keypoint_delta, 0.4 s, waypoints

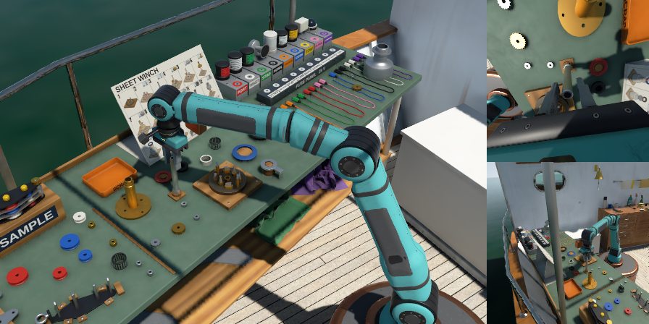R -224 1026 1227, 0 100 0, -75 0 66, 34. Base. Camera 1168, 0 64 77, 100 0 0

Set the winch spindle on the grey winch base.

R500502500476500523526500478
